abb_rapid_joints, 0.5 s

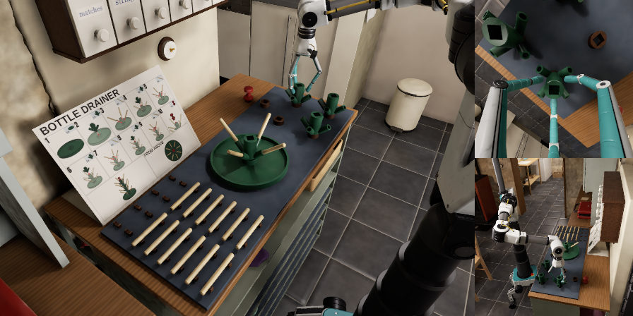R joints 75 96 -94 99 88 -72 8, 356 -673 91, 0 0 -100, 100 -7 0, 52, tips 0 -33 199, 28 16 200, -28 16 199. Torso joints 489. Camera 333 480 723, 17 -73 -66, -97 -23 0
MoveAbsJ [75.4,95.9,-93.6,99.2,88.1,-71.9,7.6], vmax, fine, tool0;
g_MoveTo 52.1;
Set_thumb [0.0,-32.6,199.5];
Set_index [28.0,16.1,199.6];
Set_middle [-28.0,16.3,199.4];
Set_torso [488.9];

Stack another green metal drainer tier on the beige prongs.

MoveAbsJ [75.4,95.9,-93.6,99.3,88.1,-71.9,7.6], vmax, fine, tool0;
g_MoveTo 38.7;
Set_thumb [0.0,-24.6,199.5];
Set_index [21.4,11.9,199.6];
Set_middle [-22.2,13.3,199.4];
